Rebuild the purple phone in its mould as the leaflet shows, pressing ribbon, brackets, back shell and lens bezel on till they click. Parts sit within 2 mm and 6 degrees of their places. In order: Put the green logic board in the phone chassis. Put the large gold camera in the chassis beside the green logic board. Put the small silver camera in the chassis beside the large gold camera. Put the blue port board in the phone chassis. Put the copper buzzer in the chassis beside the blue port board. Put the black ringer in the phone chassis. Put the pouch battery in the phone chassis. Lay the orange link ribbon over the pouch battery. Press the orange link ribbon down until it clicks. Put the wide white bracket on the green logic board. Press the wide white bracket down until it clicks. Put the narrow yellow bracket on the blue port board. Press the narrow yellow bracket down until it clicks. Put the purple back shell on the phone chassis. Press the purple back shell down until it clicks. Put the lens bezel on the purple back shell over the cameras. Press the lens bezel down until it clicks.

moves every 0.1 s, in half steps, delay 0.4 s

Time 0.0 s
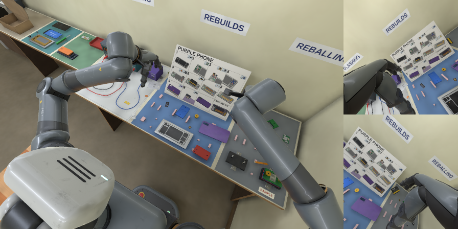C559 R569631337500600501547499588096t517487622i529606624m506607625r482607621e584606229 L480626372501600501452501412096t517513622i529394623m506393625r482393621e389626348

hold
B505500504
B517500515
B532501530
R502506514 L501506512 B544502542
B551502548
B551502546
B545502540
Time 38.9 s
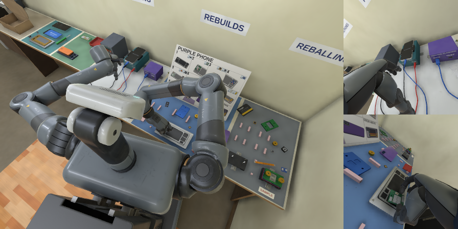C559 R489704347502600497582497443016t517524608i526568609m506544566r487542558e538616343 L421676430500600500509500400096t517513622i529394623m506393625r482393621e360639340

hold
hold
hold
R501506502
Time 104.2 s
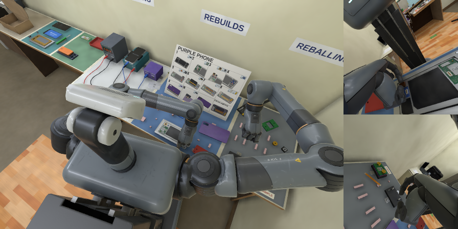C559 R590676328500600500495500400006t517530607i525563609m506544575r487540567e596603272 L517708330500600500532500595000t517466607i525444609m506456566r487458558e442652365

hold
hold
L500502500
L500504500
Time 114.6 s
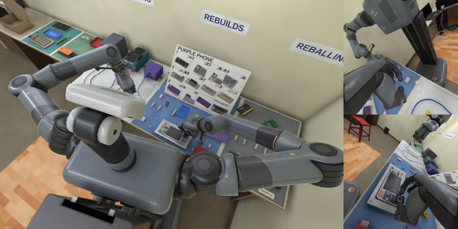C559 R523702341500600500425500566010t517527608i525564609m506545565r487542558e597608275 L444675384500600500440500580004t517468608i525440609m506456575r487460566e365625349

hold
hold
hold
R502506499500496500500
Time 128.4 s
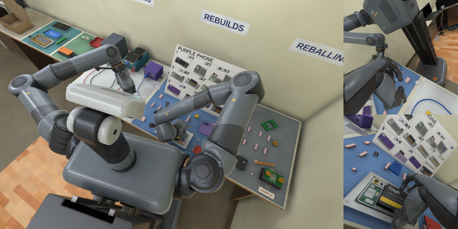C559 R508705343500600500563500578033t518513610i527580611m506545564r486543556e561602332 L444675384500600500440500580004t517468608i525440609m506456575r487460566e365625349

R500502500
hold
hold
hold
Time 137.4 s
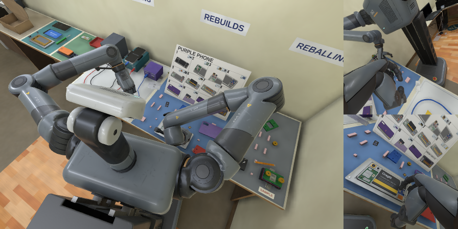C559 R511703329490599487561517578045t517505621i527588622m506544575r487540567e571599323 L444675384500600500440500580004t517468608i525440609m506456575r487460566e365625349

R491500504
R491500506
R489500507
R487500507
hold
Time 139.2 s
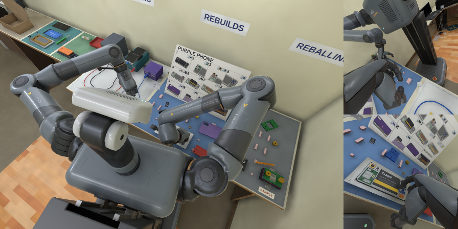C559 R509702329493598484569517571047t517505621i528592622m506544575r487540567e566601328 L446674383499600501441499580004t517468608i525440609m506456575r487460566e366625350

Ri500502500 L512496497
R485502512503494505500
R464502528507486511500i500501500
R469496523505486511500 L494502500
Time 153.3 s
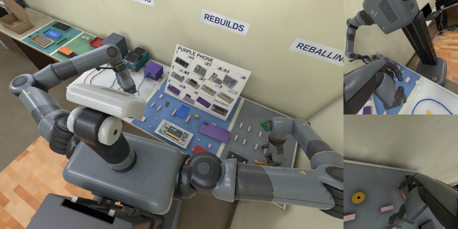C559 R624704311494599516535517408050t517501623i528591625m506544575r487540566e595603258 L444675384500600500440500580004t517468608i525440609m506456575r487460566e366625350

hold
hold
Ri500501500
hold
R499502498
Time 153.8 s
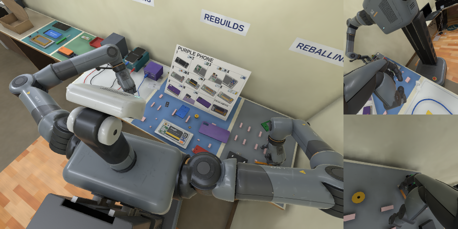C559 R624705312494599516535517408050t517501623i528591625m506544575r487540566e595603259 L444675384500600500440500580004t517468608i525440609m506456575r487460566e366625350

R500504500
R503504503
R508504506i500500499
R514502513
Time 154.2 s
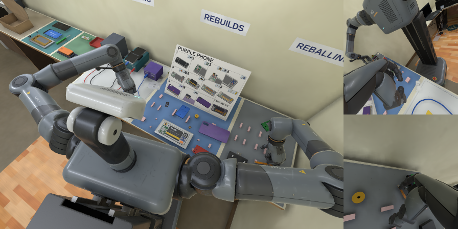C559 R624705312494599516535517408050t517501623i528591625m506544575r487540566e595603259 L444675384500600500440500580004t517468608i525440609m506456575r487460566e366625350

R517502516
R517502516
R517502516
R517500516i500500501
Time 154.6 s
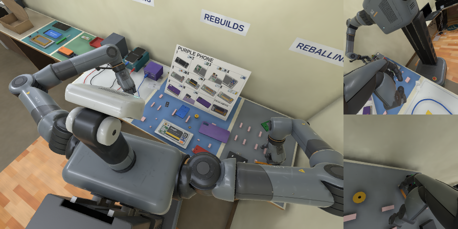C559 R625705312494599516535517408051t517501624i528592625m506544575r487540566e595603260 L444675384500600500440500580004t517468608i525440609m506456575r487460566e366625350

R517500516
R515502519
R517504516
R514504515
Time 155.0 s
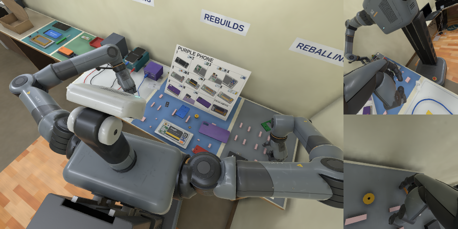C559 R628706316494599516535517408050t517501624i528591624m506544575r487540566e596604264 L444675384500600500440500580004t517468608i525440609m506456575r487460566e366625350

R511502512i500499500
hold
hold
hold
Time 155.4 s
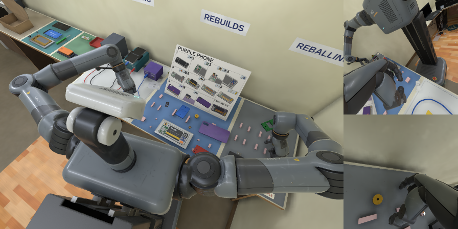C559 R632706319494599515535517408051t517501624i528592625m506544575r487540566e596605269 L444675384500600500440500580004t517468608i525440609m506456575r487460566e366625350

R500494500
R498488499
R487486491
R470486481
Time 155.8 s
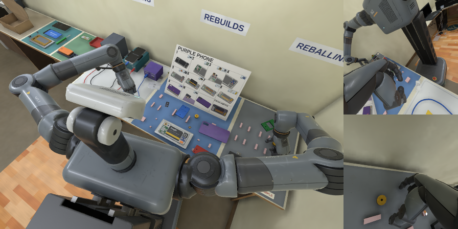C559 R633706321494599515535516408051t517501624i528592625m506544575r487540566e596605270 L444675384500600500440500580004t517468608i525440609m506456575r487460566e366625350

R455488470
R445494465
R448500466
R455502470
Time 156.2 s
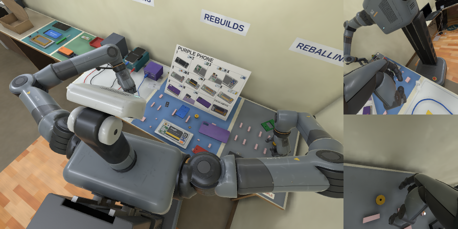C559 R632704320494599516535517408050t517501624i528591625m506544575r487540566e596604268 L444675384500600500440500580004t517468608i525440609m506456575r487460566e366625350

R470502481
R482500488
hold
R498500499
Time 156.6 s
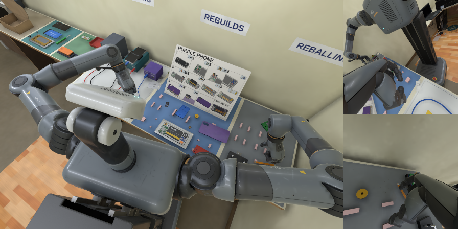C559 R621702313494599516535517408050t517501624i528591625m506544575r487540566e594603258 L444675384500600500440500580004t517468608i525440609m506456575r487460566e366625350

hold
hold
hold
R502502499500510500500
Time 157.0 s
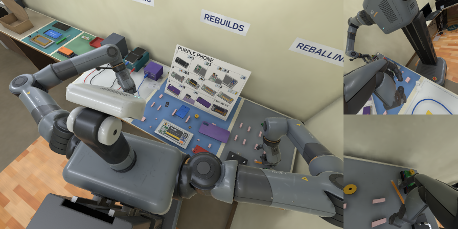C559 R617702310494599516535517408050t517501624i528591625m506544575r487540566e594603254 L444675384500600500440500580004t517468608i525440609m506456575r487460566e366625350

R504504499500518500500
R504506499500520500500
R502506499500516500500
R500508500
R500510500500502500500
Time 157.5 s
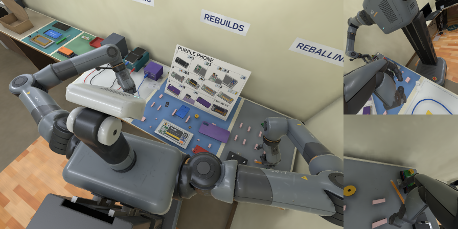C559 R617703310495599516531517406050t517501624i528591625m506544575r487540566e594603255 L444675384500600500440500580004t517468608i525440609m506456575r487460566e366625350

R500508500
R500506500
hold
hold
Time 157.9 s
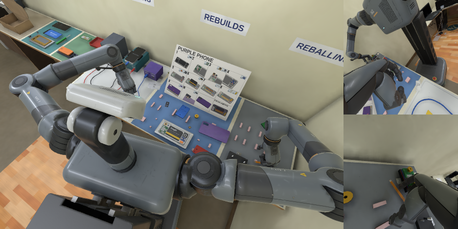C559 R617705310496599517522517404050t517501624i528591625m506544575r487540566e594603257 L444675384500600500440500580004t517468608i525440609m506456575r487460566e366625350

hold
R501500504
R504500509
R506500515
R505498517
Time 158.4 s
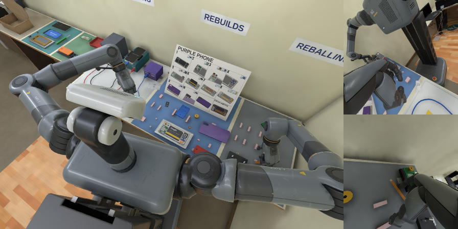C559 R618706310496599517522517404050t517501624i528591625m506544575r487540566e595604258 L444675384500600500440500580004t517468608i525440609m506456575r487460566e366625350

R503498520
R501500520
R499500521
R499500521
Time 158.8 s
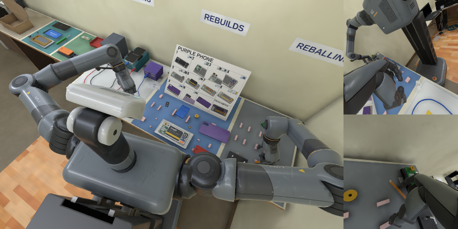C559 R618706312496599516522517404050t517501624i528591625m506544575r487540566e595604260 L444675384500600500440500580004t517468608i525440609m506456575r487460566e366625350

R500500516
R499500511
hold
hold
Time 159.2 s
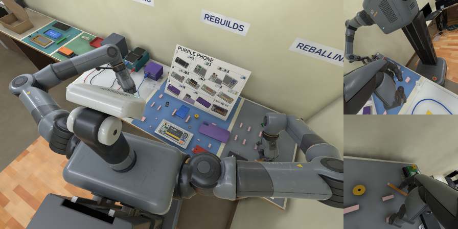C559 R618706317496599517522517404050t517501624i528591625m506544575r487540566e596604264 L444675384500600500440500580004t517468608i525440609m506456575r487460566e366625350

hold
R500488500t500504497i500495495
R500478500t500509491i499490488
R499482498498502501500t500513485i499488485
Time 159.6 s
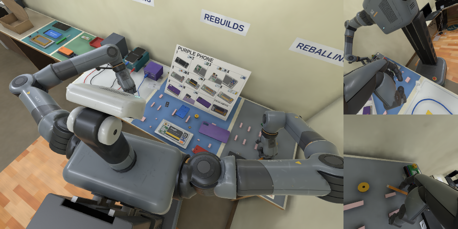C559 R618706319496599517522517404050t517501624i528591625m506544575r487540566e596604266 L444675384500600500440500580004t517468608i525440609m506456575r487460566e366625350

R499490496496504501500t500511486i499490488
R500496494494504502500t500510491i499490494
R502498491494504502500t500510497i499490498
R501500489492506502500t500511500i499488500
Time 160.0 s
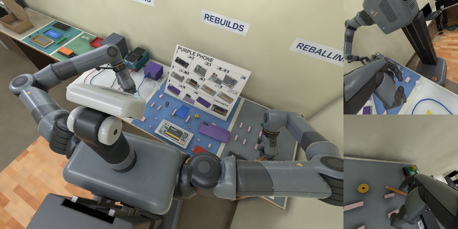C559 R618703319496599517522517404039t517508619i527582618m506544575r487540566e596604265 L444675384500600500440500580004t517468608i525440609m506456575r487460566e366625350

R501500489492506502500t500510500i499488500
R501502489492506502500i499495500
R501504489492506502500t500505500i499495500
R501504489492506502500t500505500i500498500
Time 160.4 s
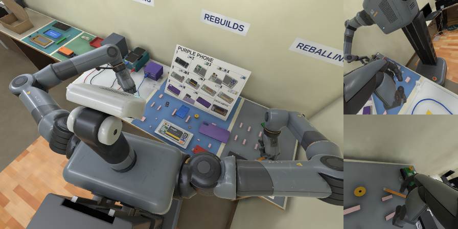C559 R618702317496599513518513403020t517521607i526570609m506544575r487540566e596604265 L444675384500600500440500580004t517468608i525440609m506456575r487460566e366625350

R501504489492506502500t500495499i500497499
R501506489492506502500t500497500i500499500
R501506487492506502500t500501500
R501508489492506502500t500503500
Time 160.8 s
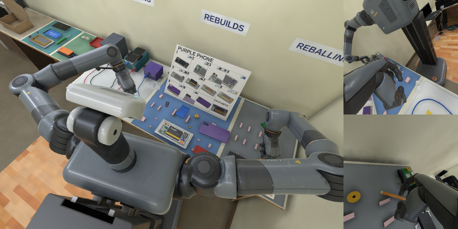C559 R619703315494600507513508401006t517530608i525561609m506544575r487540566e596604267 L444675384500600500440500580004t517468608i525440609m506456575r487460566e366625350

R500510492492506500500t500504500
R500510492494506500500t500500499i500499499
R500510492494504502500t501502499i500497498m500499498r500501498
R500510494t500500499i500500499m500499500r500501500
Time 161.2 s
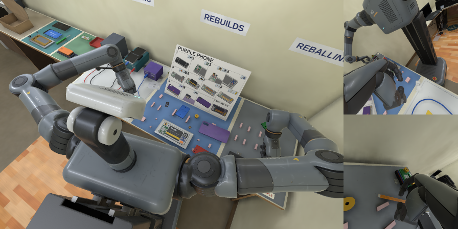C559 R619704312493600501509502400006t517529608i525559609m506544575r487540566e596605269 L444675384500600500440500580004t517468608i525440609m506456575r487460566e366625350

R501508498t500502501i500501501r500500501
Rm500500501
R500502500500502500500t500501501
hold
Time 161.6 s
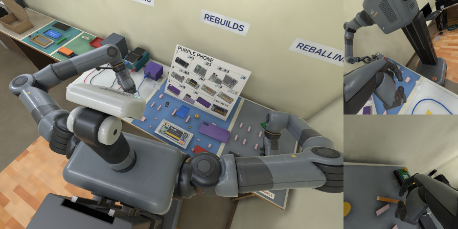C559 R619706310492600497505497400003t518532607i525558608m506544574r487540566e596607271 L444675384500600500440500580004t517468608i525440609m506456575r487460566e366625350

hold
hold
R500508500502496499500
R500516500504494501500
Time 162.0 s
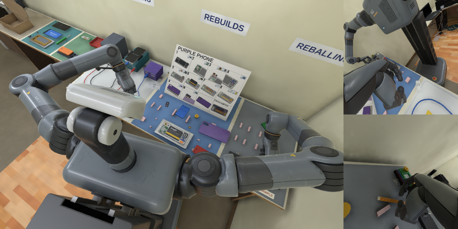C559 R619707310492600497504497400002t517533608i525559609m506543575r487540567e597607272 L444675384500600500440500580004t517468608i525440609m506456575r487460566e366625350

R500516500504494501500
R501514502504496501500
R501510502
R500506500
hold
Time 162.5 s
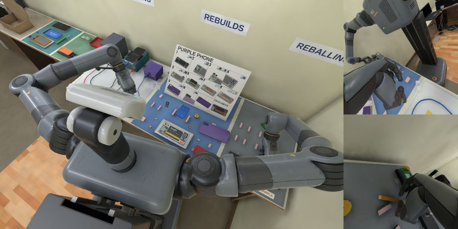C559 R619709310492600498507499400002t517533608i525559609m506543575r487540567e597608272 L444675384500600500440500580004t517468608i525440609m506456575r487460566e366625350

hold
hold
Rt500505500i500495500
hold
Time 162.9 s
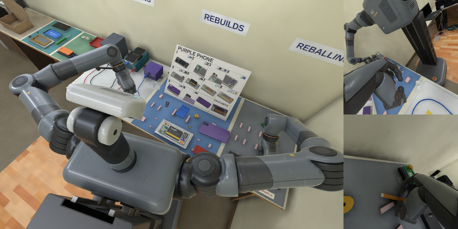C559 R619711310492600500508501400002t517533608i525559609m506543575r487540567e597608273 L444675384500600500440500580004t517468608i525440609m506456575r487460566e366625350

Ri500495500
Rt500499499i500499499
Rt501501498i500497498m500500499r500500499
Rt501503498i500496497m500500497r500500497
hold
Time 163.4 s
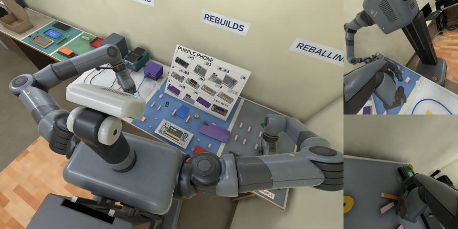C559 R619711310492600500508501400000t517536608i525556610m506543575r487540567e597608273 L444675384500600500440500580004t517468608i525440609m506456575r487460566e366625350

Ri500498499m500500497r500500497
Rm500500497r500500497
Rt500503499m500500497r500500497
Rm500500497r500500497
R500496500t500502499m500500497r500500497
R500490500t500502500i500498500r500501498
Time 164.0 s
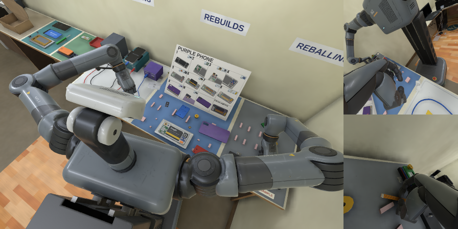C559 R619711310492600500508501400000t518537607i525554608m506544572r487540564e597608273 L444675384500600500440500580004t517468608i525440609m506456575r487460566e366625350

R496478501t500501500
R492468502i500499500r500501500
R481458505500504500500m500500501r500500501
R461452510500510500500
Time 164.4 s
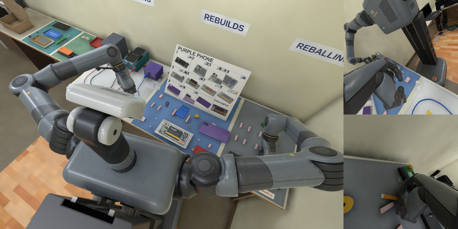C559 R619711310492600500508500400000t517537607i525554608m506544568r487540560e597608272 L444675384500600500440500580004t517468608i525440609m506456575r487460566e366625350

R441452518500516500500r500500501
R423456522498520501500m500500501r500500501
R411462525498522501500m500500501e497486503
R406470527498524501500r500500501
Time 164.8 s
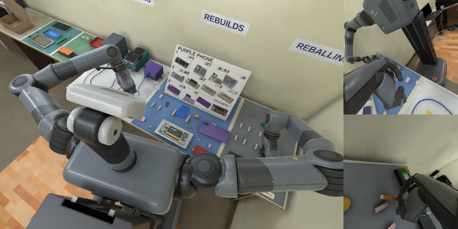C559 R617704311492600500507501400000t517537607i525554609m506544567r487541560e596606269 L444675384500600500440500580004t517468608i525440609m506456575r487460566e366625350

R402476528500524500500m500500501
R402482528500524500500
R402486528500526500500
R402490528498526501500
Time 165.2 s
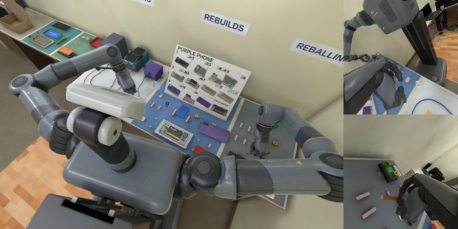C559 R601695315493600501493501400000t517537607i525554609m506544568r487541561e596603267 L444675384500600500440500580004t517468608i525440609m506456575r487460566e366625350

R402494528499526502500
R400498528501526502500e497496538
R400500528501526502500e496496540
R402502528501526502500e495498543
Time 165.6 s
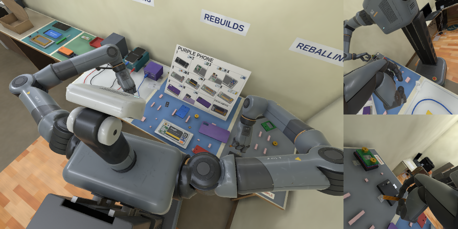C559 R580690321494600502475501403000t517537607i525554609m506544569r487541561e595602270 L444675384500600500440500580004t517468608i525440609m506456575r487460566e366625350

R402506528501526502500
R400508528502524499500
R402510528502524499500
R400514528502526501500
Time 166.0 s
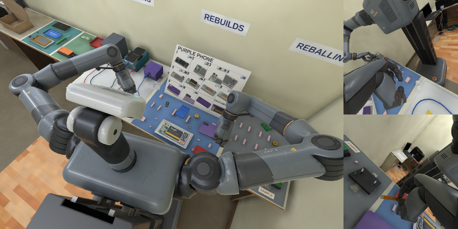C559 R558689327494600503457500410000t517537607i525554609m506544569r487541561e595602279 L444675384500600500440500580004t517468608i525440609m506456575r487460566e366625350

R402520530501526502500
R402524530501526504500
R406532529503524503500e473516565
R410540526502524501500
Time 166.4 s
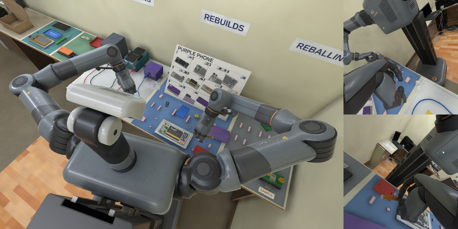C559 R537691333496600504441501419000t517537607i525554609m506544569r487541561e593603290 L444675384500600500440500580004t517468608i525440609m506456575r487460566e366625350

R425546522502520501500
R450546515502514501500
R473538509
R491526504
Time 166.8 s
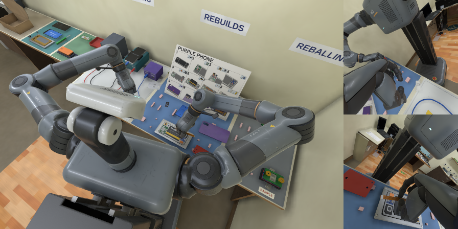C559 R516696339495600505427500431000t517537607i525554609m506544569r487541561e588606304 L444675384500600500440500580004t517468608i525440609m506456575r487460566e366625350

R498516501502502501500
hold
R500502500500500500500
hold
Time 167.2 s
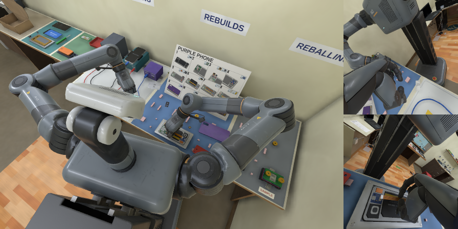C559 R504705343496600506420500439000t517537607i525554609m506544569r487541561e583612314 L444675384500600500440500580004t517468608i525440609m506456575r487460566e366625350

hold
hold
R501502502497504495500
R499506504495506489500
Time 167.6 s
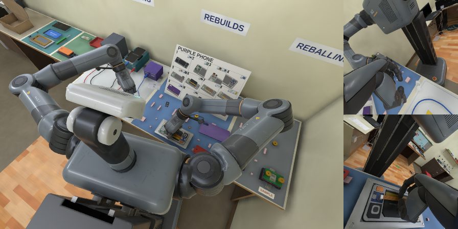C559 R504707343496600507420501440000t517537607i525554609m506544569r487541561e583613314 L444675384500600500440500580004t517468608i525440609m506456575r487460566e366625350

R499508504495506489500
R499506502496504493500
R500504500
hold
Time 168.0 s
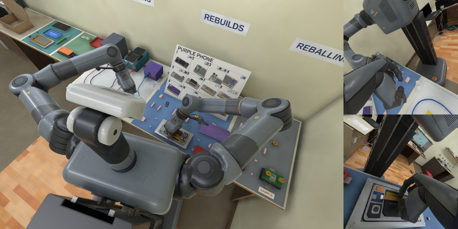C559 R504707343498600505419502441000t517537607i525554609m506544569r487541561e583613315 L444675384500600500440500580004t517468608i525440609m506456575r487460566e366625350

R500502500
hold
hold
hold
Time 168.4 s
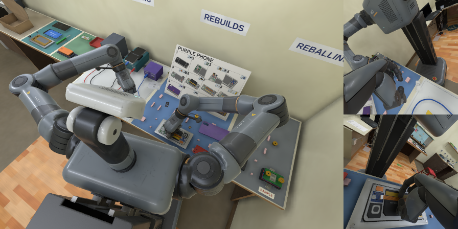C559 R504708343503600503418504443000t517537607i525554608m506544569r487541561e580612318 L444675384500600500440500580004t517468608i525440609m506456575r487460566e366625350

hold
Rt501500500
Rt500499500
Ri500501500
Rt500498500i500502500
Rt500497500i500503500
Rt500496500i500504500
Rt500494501i501508501m500500502r500500502
Rt500494501i501508501m500500504r500499504
Rt500495501i501507502m500500504
Rt500496500i500505501m500500503r500499503
Rt500498500m500500502r500500502
Rt500503499i500499500m500501500r500501500
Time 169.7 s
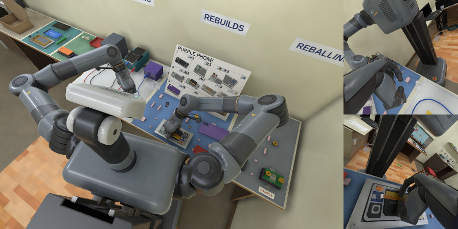C559 R504708343503600503418504443001t517533607i525558608m506544570r487541562e580612318 L444675384500600500440500580004t517468608i525440609m506456575r487460566e366625350

Rm500500498r500501498
R500500500i500498500m500500497r500500497
R500496500m500500497
R500494500r500500498
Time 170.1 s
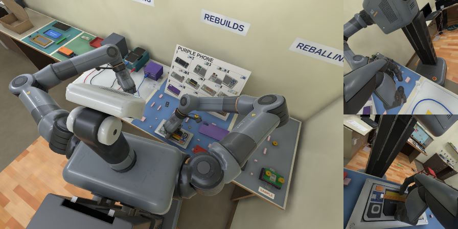C559 R504708343503600503418504443009t517528607i525563608m506543574r487540566e580612318 L444675384500600500440500580004t517468608i525440609m506456575r487460566e366625350

R500494500
Rm500500499
Rt500499501i500500501m500500504r500500504
hold
